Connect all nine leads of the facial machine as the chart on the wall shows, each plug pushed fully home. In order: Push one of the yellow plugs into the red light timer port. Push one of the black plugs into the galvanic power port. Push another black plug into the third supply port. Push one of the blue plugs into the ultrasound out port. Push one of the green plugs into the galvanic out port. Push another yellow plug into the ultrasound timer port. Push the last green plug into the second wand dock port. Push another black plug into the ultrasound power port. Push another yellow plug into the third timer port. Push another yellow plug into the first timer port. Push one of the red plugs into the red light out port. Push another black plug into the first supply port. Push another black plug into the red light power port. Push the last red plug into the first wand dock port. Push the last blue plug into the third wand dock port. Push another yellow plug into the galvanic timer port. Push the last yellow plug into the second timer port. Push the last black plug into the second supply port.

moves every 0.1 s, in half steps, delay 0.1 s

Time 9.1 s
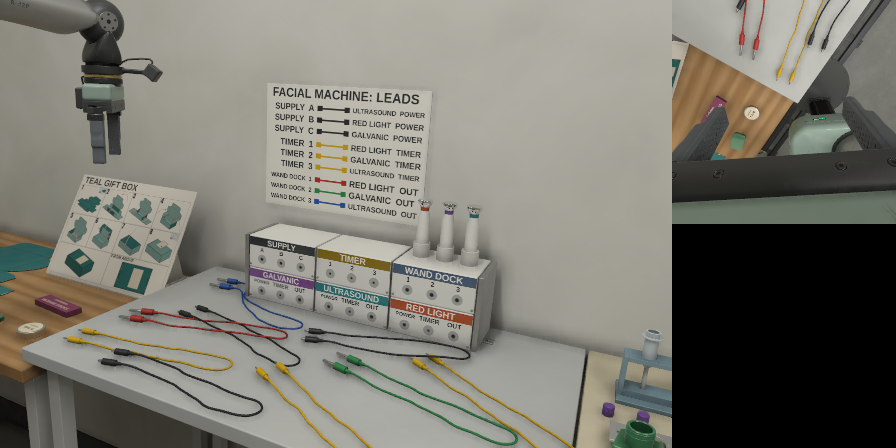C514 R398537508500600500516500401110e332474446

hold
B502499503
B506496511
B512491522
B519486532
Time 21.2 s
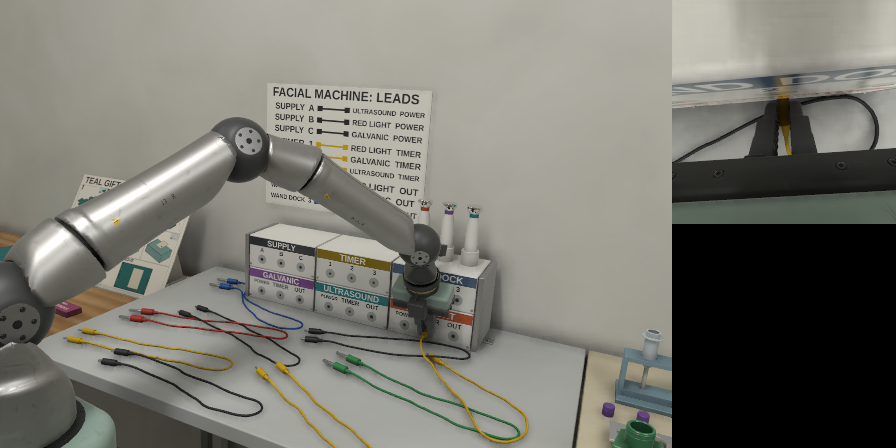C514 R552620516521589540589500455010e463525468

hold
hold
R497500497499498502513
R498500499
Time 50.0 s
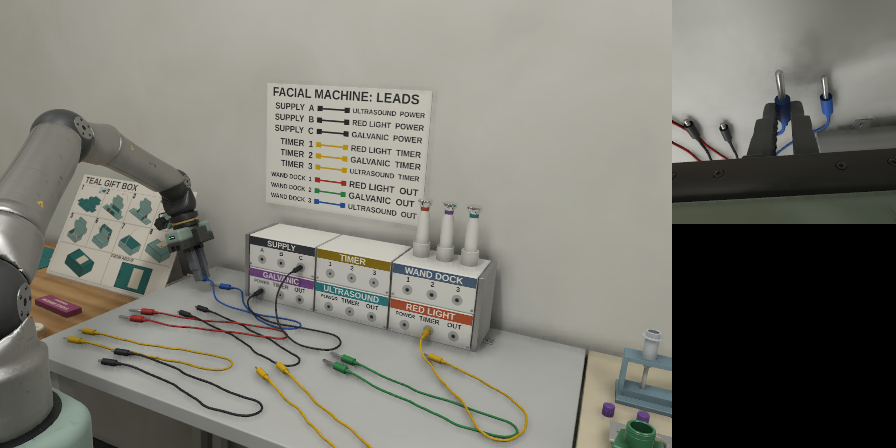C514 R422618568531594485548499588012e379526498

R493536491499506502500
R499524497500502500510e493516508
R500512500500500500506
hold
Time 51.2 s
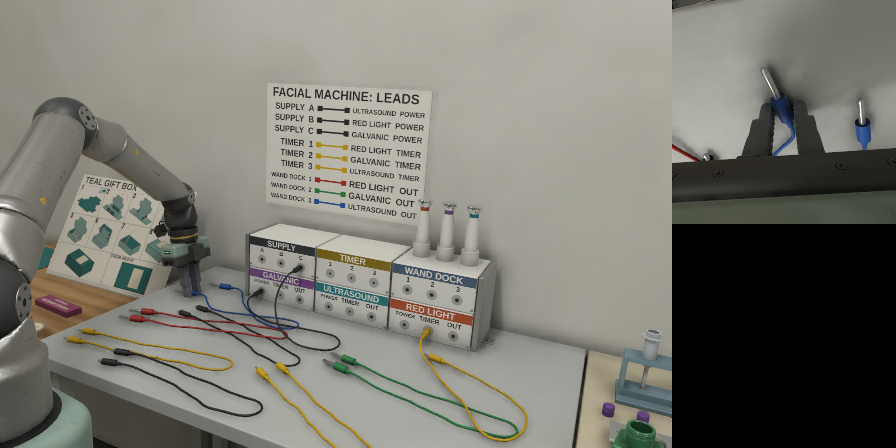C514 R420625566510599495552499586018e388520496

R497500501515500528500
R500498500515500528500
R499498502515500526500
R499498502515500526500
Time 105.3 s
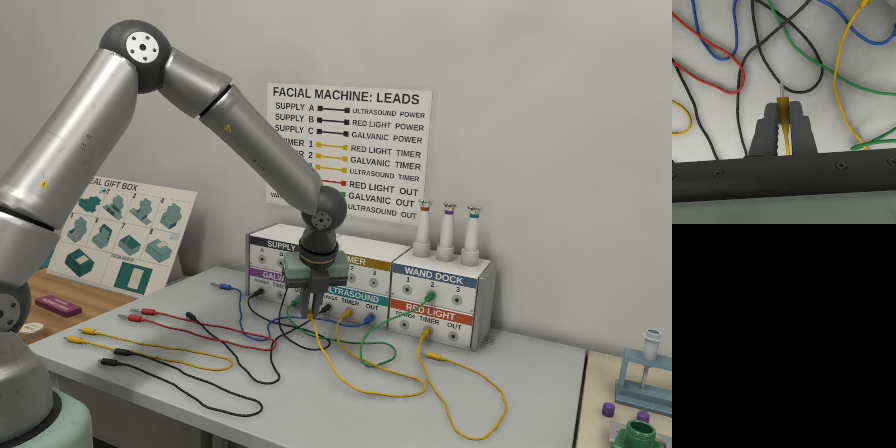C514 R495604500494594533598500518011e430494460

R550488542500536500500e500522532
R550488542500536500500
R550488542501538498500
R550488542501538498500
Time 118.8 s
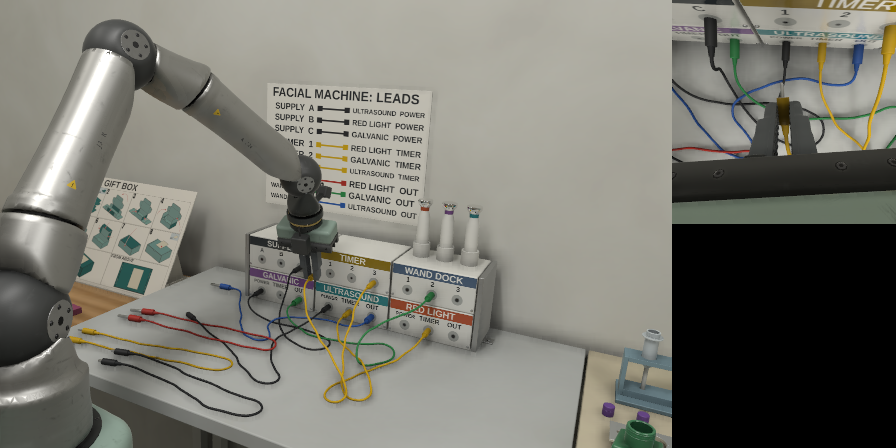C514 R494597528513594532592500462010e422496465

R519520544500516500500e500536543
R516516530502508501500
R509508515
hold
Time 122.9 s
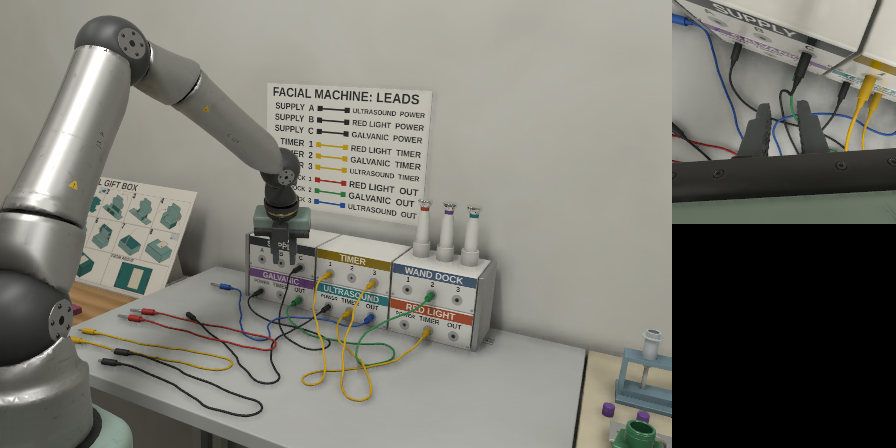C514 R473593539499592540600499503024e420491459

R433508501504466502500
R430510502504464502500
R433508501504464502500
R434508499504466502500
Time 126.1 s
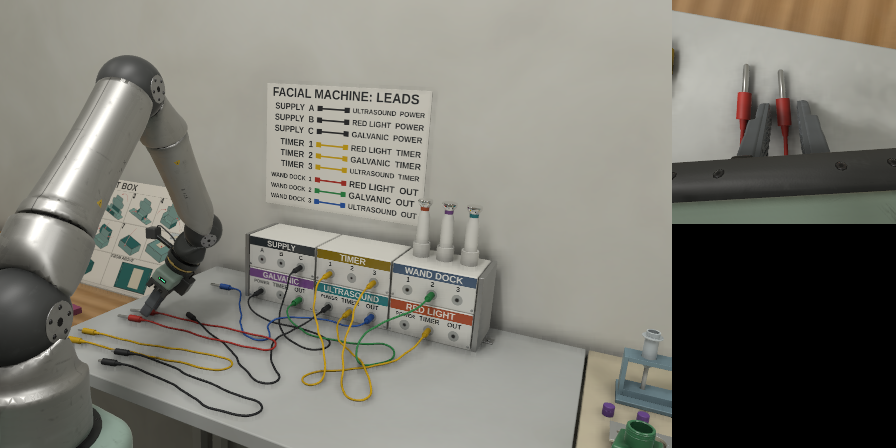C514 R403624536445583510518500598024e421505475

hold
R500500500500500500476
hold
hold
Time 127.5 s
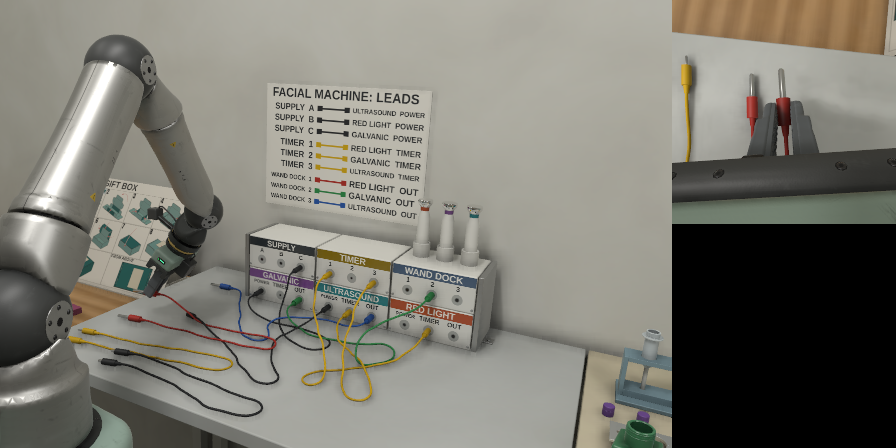C514 R406610536447583516528500596012e420498468

R568428482500532500500
R587450477500532500500e509468452
R599474474499532502500e514480465
R601488470500530500500
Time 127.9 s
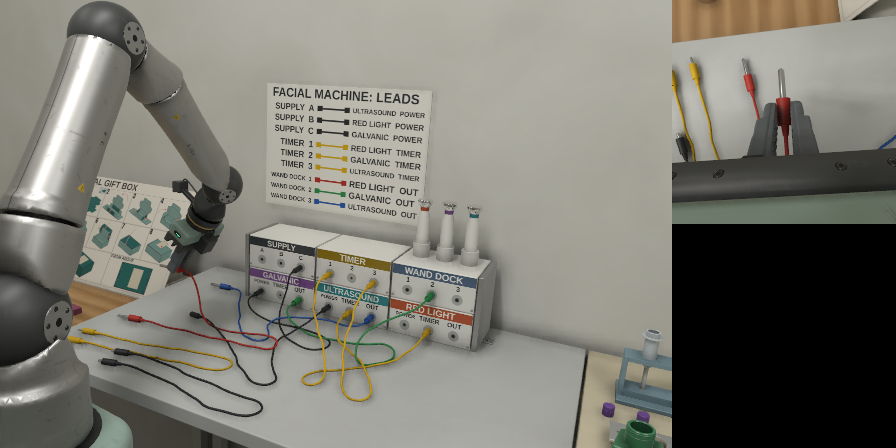C514 R422596532452583528550500586012e421488455

R605496470500530500500
R605500470500532500500
R605502470500532500500
R604500469500532500500
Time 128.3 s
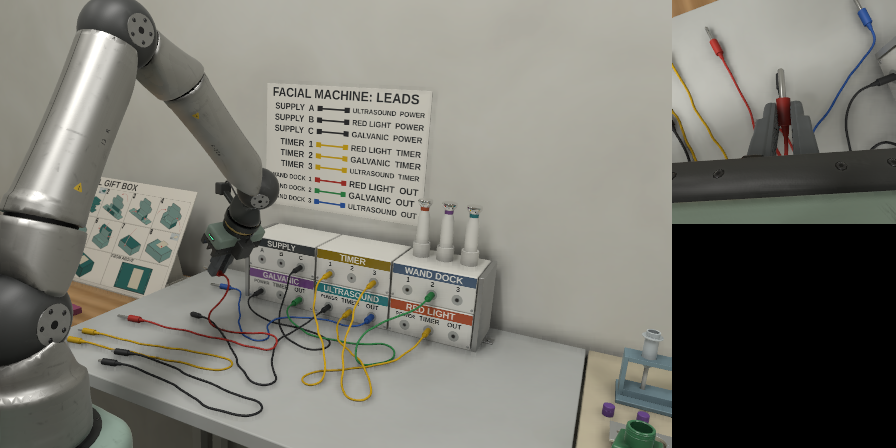C514 R448595524461583540572500570012e428486449

R605500470501532498500
R605500470499532497500e522504498
R605500470498532499500e523506503
R605502470500532500500e528510501
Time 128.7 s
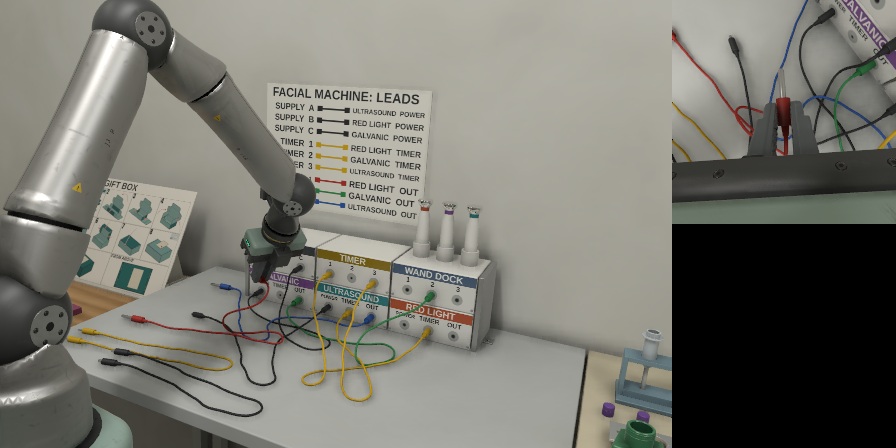C514 R469595518471583547585500553012e432486447

R608500469500532500500e530510500
R606498468500532500500e532512500
R605500470501532498500e533512503
R606500468501532498500e533516503
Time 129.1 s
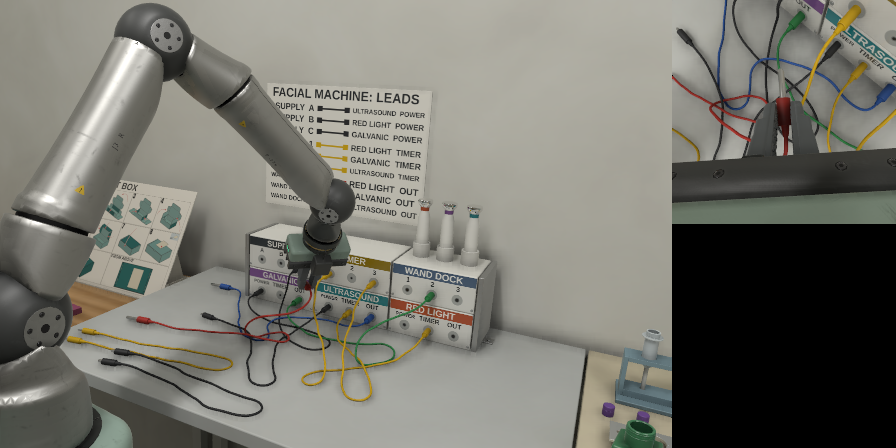C514 R495595510485583554596500527012e441490448

R606500468500532500500e534518506
R607500466500532500500
R604500467501532498500
R607500466501532498500
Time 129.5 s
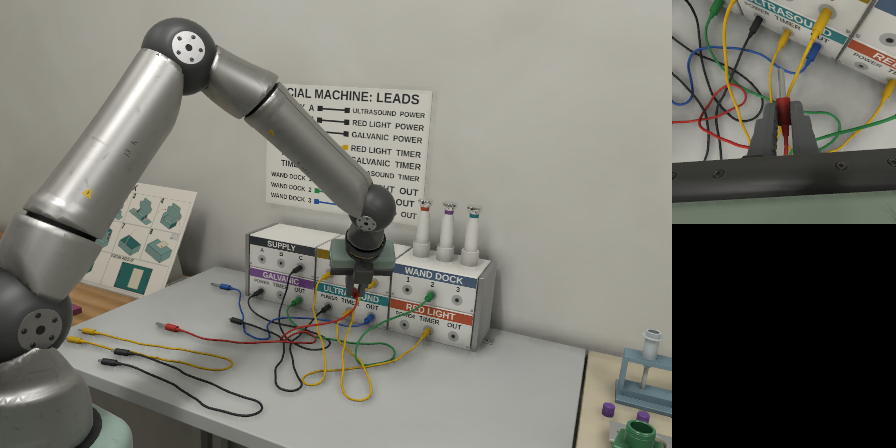C514 R516595503496583556600500506012e447493449

R606500468500532500500
R606504468500532500500e540532512
R605512465501532498500e544538514
R598528471501532498500
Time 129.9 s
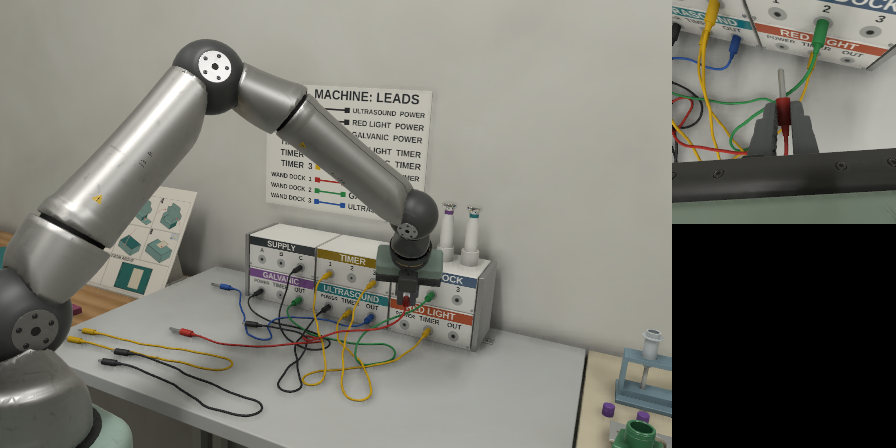C514 R540596496510583555598500482012e457499450

R578556489498532499500
R552580510500530500500
R532580528501524498500
R524568531501516498500
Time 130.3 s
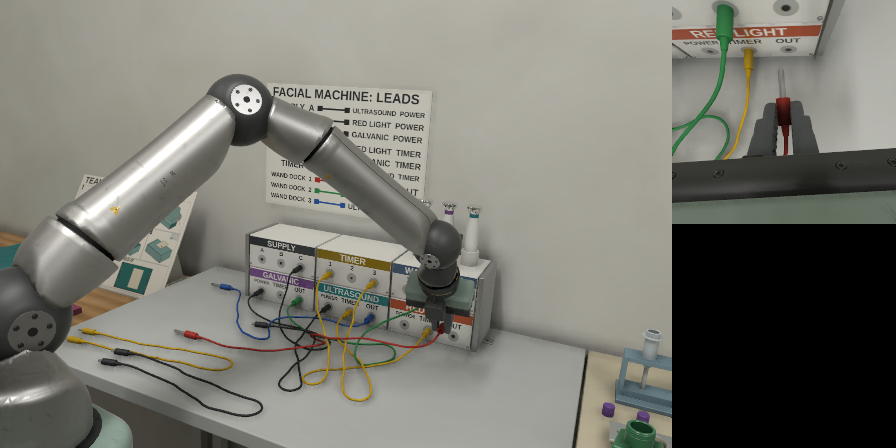C514 R556611495523583551591500458012e468512456

R514550529500508500500
R509536521
R504518510
hold
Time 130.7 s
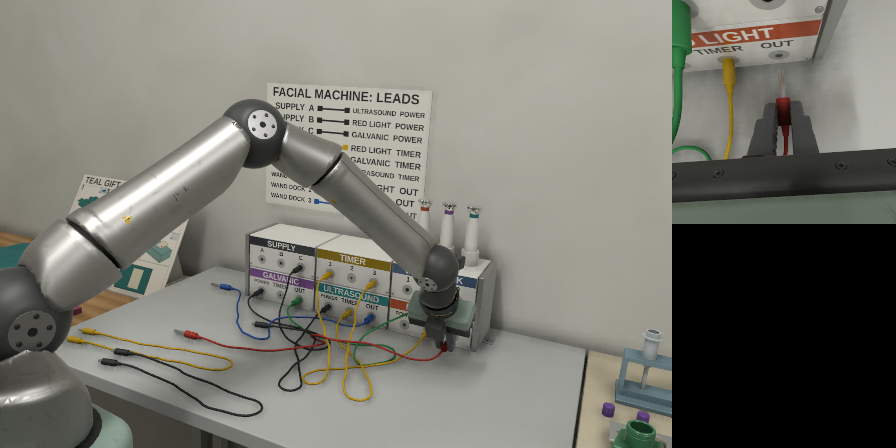C514 R559620500525583550589500454012e471519459

hold
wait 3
R500500504
R503502510498500499500
R505502515
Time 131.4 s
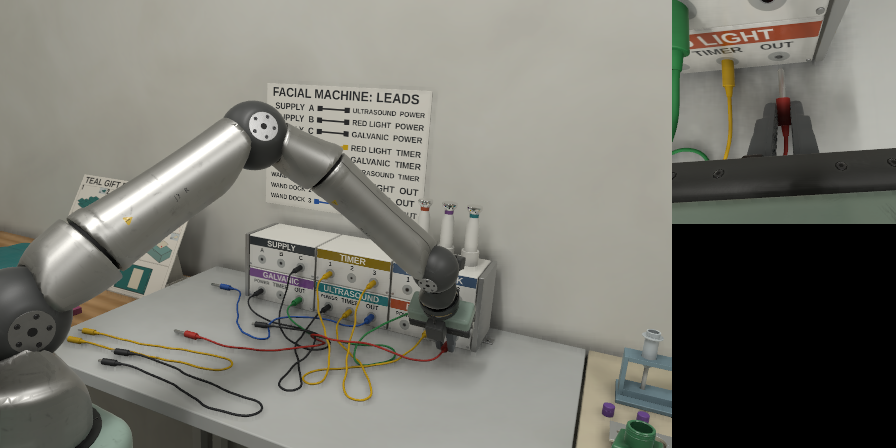C514 R559619500525583550589500454012e471519459

R507500516e499512513
R508498516e499512513
R508500516e501512509
R508500516
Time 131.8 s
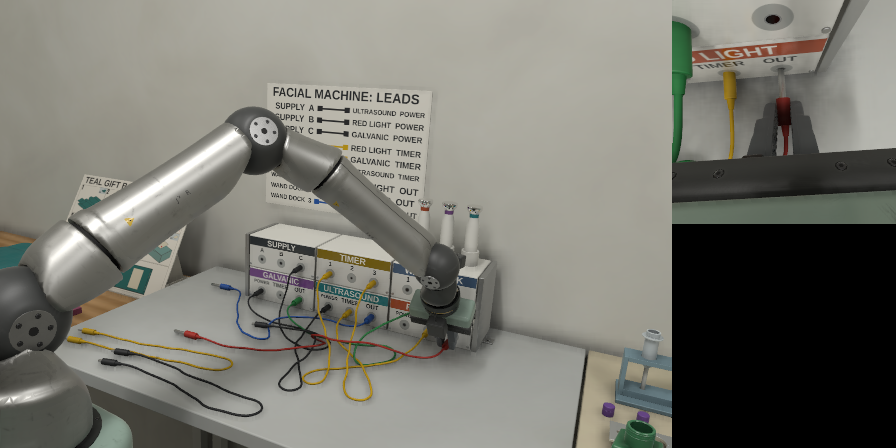C514 R560620504525583549589500454012e471522462

R508500516
R509500519
R511500522
R511500522
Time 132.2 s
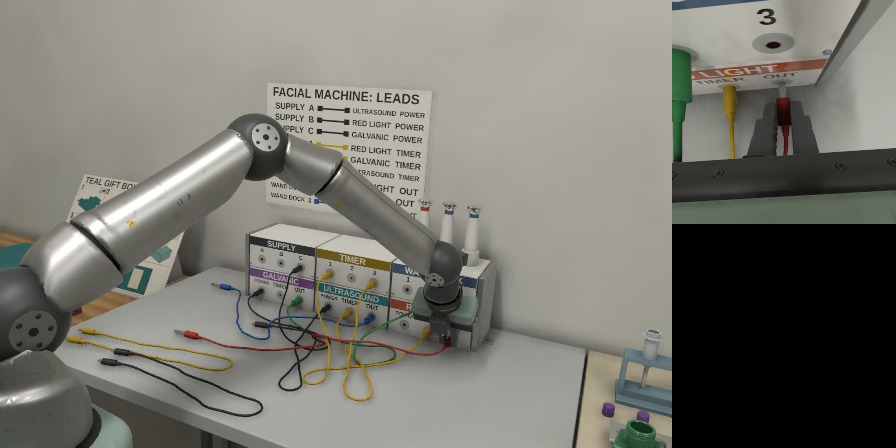C514 R562620507525584549589500455012e471524463

R514500525
R516500530503500497500
R515500532
R512500524
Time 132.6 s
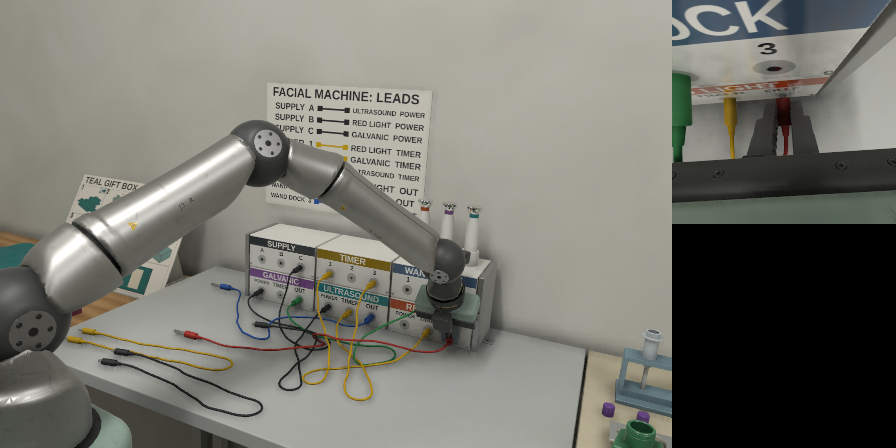C514 R563620509524584548589500455012e472526464

R509500519
R504500510
R500500500
R499500497
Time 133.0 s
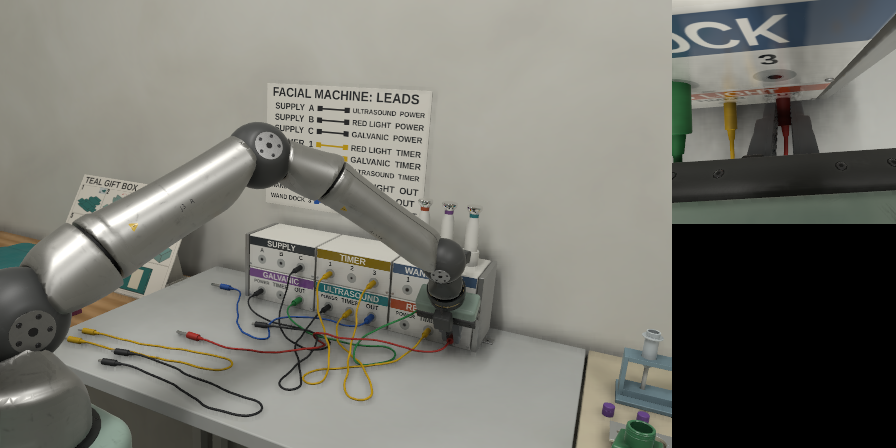C514 R563620510525584549589500455012e472526463

hold
hold
R498500499500500500512
hold
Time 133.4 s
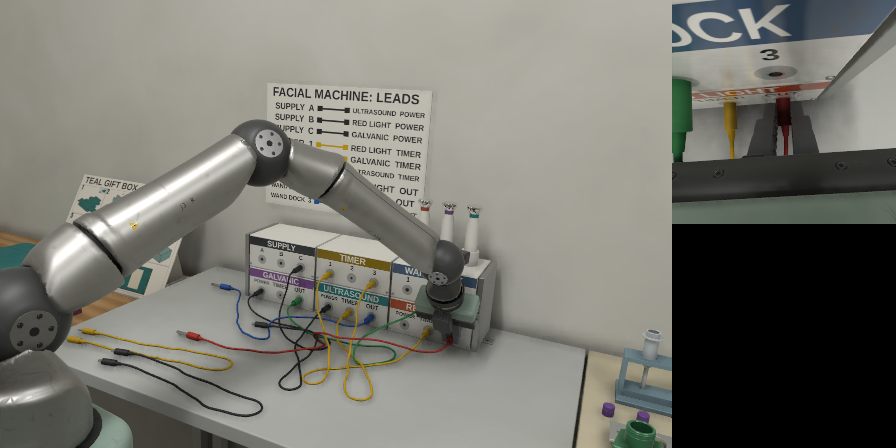C514 R563620510525583549589500455012e472526463

R498498499
R499494497
R496484490
R491470481500498500500
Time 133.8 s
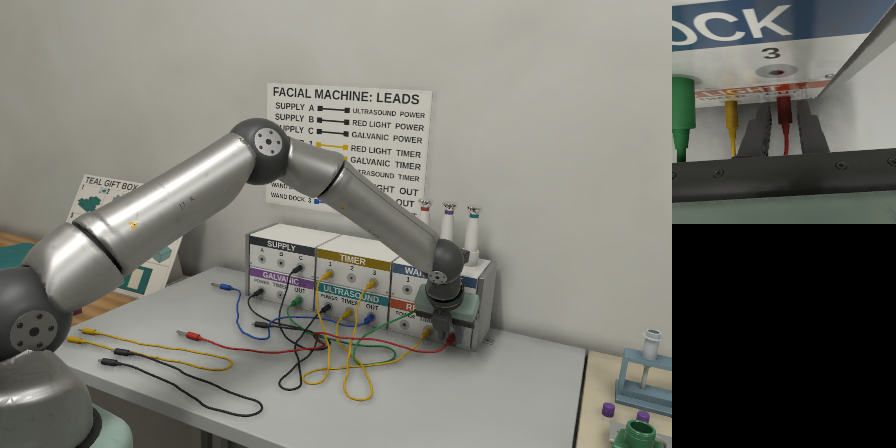C514 R563619509525583549589500455024e472525463

R481460473500488500500
R471456464497476501500e487462479
R462456456495470502500
R452458454495466502500
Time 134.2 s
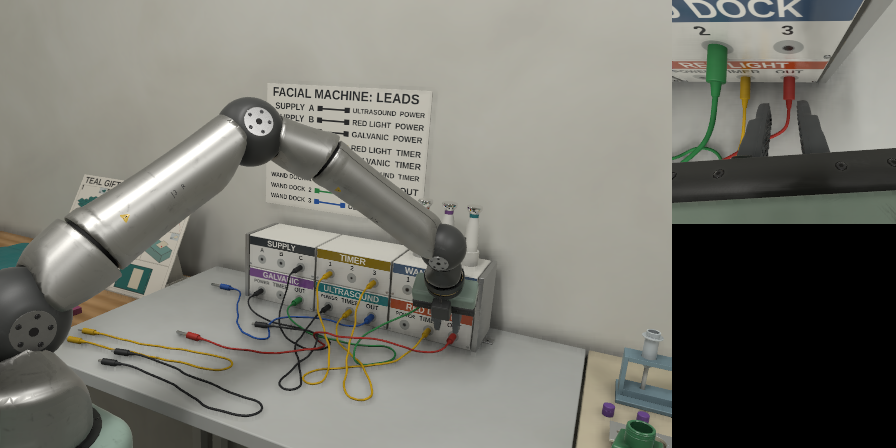C514 R556609501517584551595499469024e468515458

R441464459495464502500
R430472471495464502500
R421482491495464502500
R420488510493464501500
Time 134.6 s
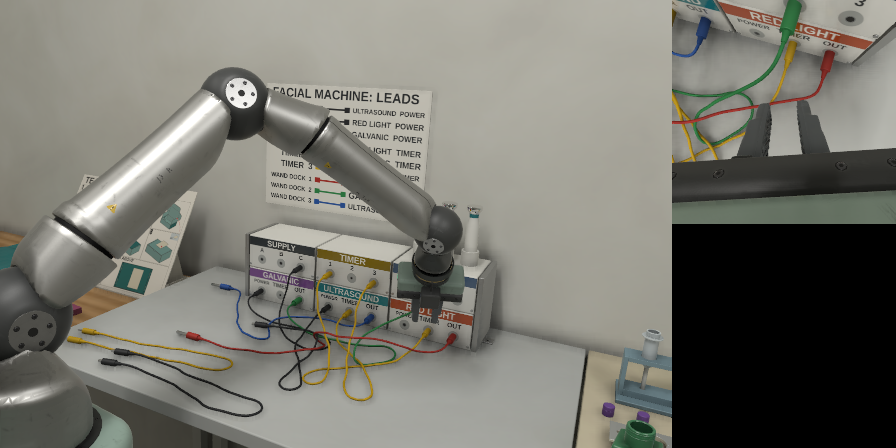C514 R544603495505586551600499492024e465508453

R420496526494464500500
R420500532496464500500e469486513
R422500533496464500500
R424500533494464500500
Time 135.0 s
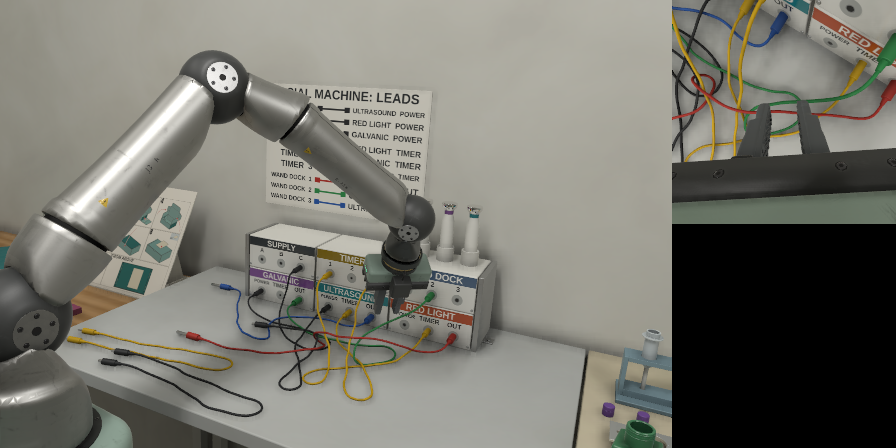C514 R526602500491588547598499520024e458502454

R424500533494466500500
R425502534494466498500
R425502534496464498500
R426500532496464498500e470496516
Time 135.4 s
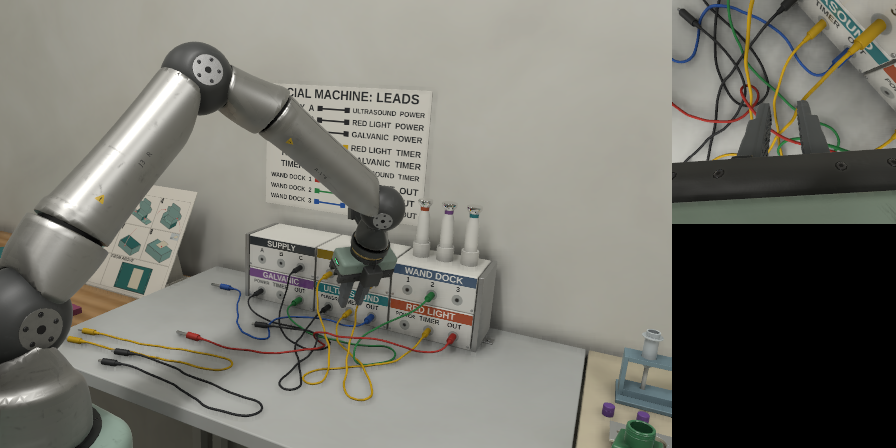C514 R507602509479590538587499549024e450499457

R426500532496466498500e466496519
R424502533494466498500
R425502534494464498500
R426502532497464497500
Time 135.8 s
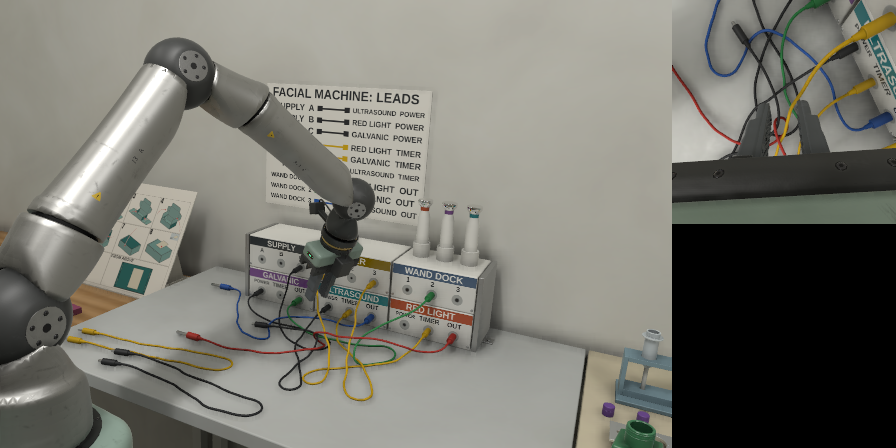C514 R490602516472592528571500570024e443498460

R428502533497464497500
R427504531497466497500
R429514531497466497500
R435522527497466497500e474510526
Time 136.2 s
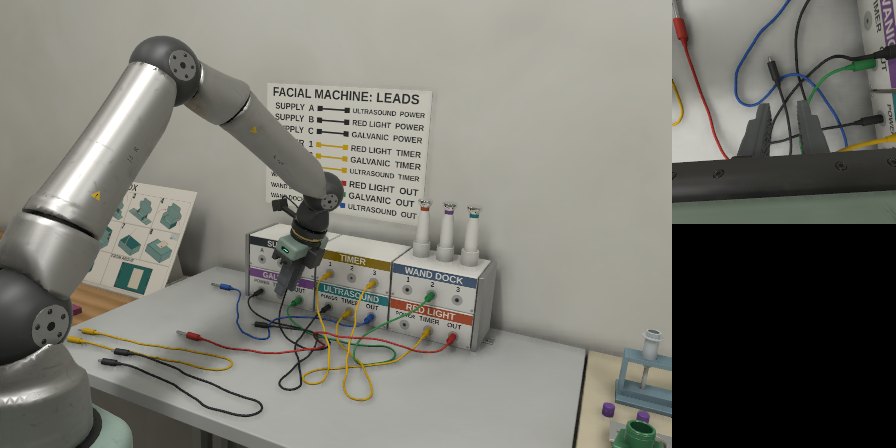C514 R474604523468593518549500587024e437498463

R451536519497468497500
R468546509499474497500
R486542503501484498500
R494534500500492500500
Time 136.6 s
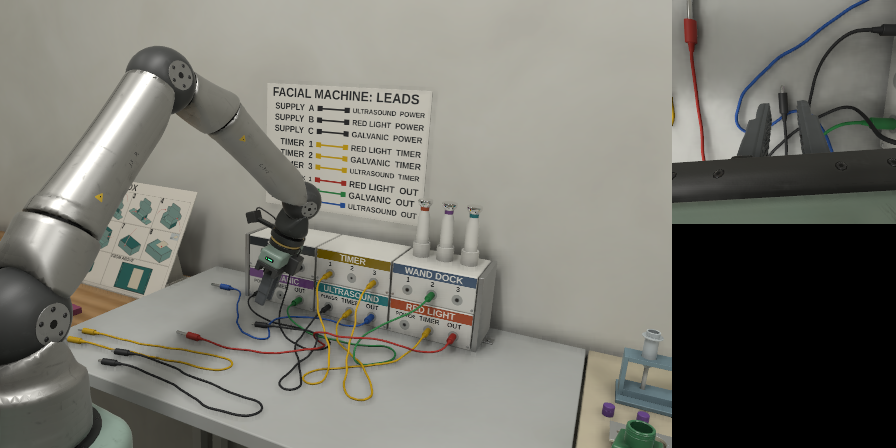C514 R466612526468594511532500595024e435502469

R497520501
hold
hold
hold
hold
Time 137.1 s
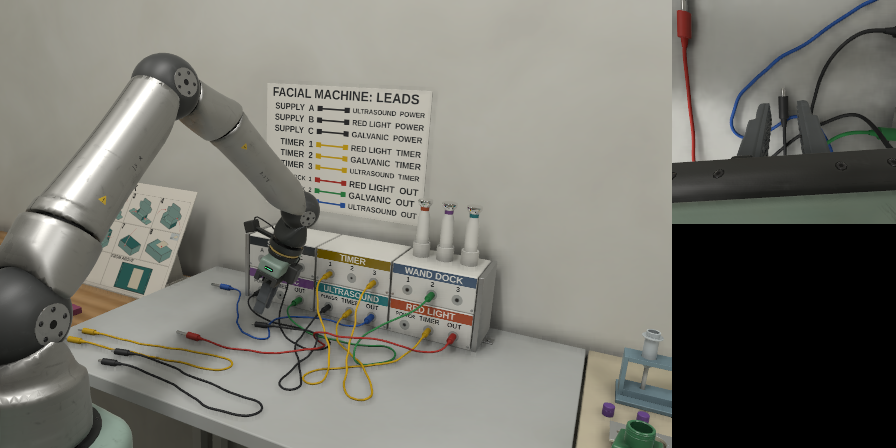C514 R466615526467594510530500595024e436503470

R499508497500504496496
R500516496499506493500
R499520497499506493500
R501524498499506493500
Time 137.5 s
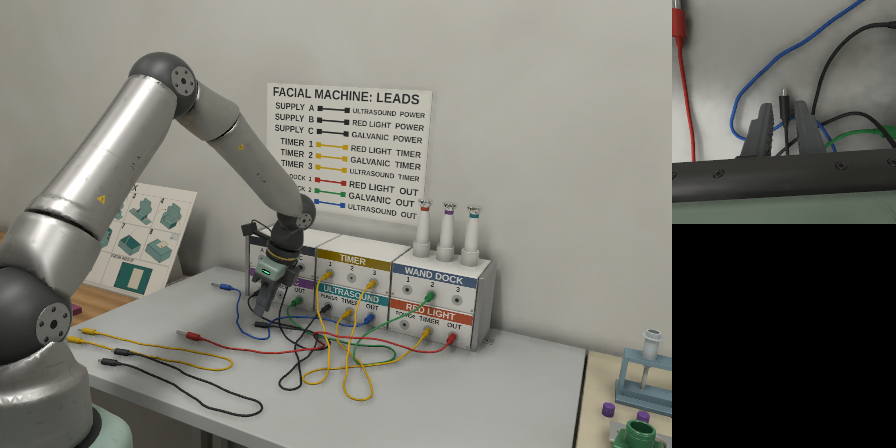C514 R466618526471595510534500594020e435503470

R501528498
R500530500
R500522500
R500512500
